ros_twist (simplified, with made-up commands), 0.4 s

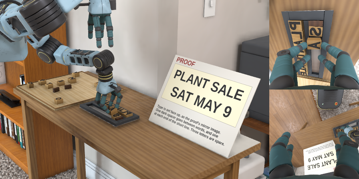R 343 -280 425, 0 0 -100, 0 100 0, 112, tips 19 -66 131, 19 66 131, -19 66 131, -19 -66 131. L 444 27 56, 12 13 -98, -92 -36 -16, 31, tips 19 23 131, 19 -24 131, -19 -18 130, -19 18 130. Base. Camera 47 -1586 736, 28 90 -34, 95 -30 0

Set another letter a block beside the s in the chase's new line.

right_twist: {linear: {x: 0.000, y: 0.000, z: 0.000}, angular: {x: 0.00, y: 0.00, z: 0.00}}
right_gripper: {position: 0.112}
right_thumb: {thumb_x: 0.000, thumb_y: 0.000, thumb_z: 0.000}
right_index: {index_x: 0.000, index_y: 0.000, index_z: 0.000}
right_middle: {middle_x: 0.000, middle_y: 0.000, middle_z: 0.000}
right_ring: {ring_x: 0.000, ring_y: 0.000, ring_z: 0.000}
left_twist: {linear: {x: -0.010, y: -0.007, z: -0.020}, angular: {x: -0.02, y: 0.06, z: -0.02}}
left_gripper: {position: 0.016}
left_thumb: {thumb_x: 0.000, thumb_y: 0.000, thumb_z: 0.000}
left_index: {index_x: 0.000, index_y: 0.000, index_z: 0.000}
left_middle: {middle_x: 0.000, middle_y: 0.000, middle_z: 0.000}
left_ring: {ring_x: 0.000, ring_y: 0.000, ring_z: 0.000}
cmd_vel: {linear: {x: 0.000, y: 0.000}, angular: {z: 0.000}}
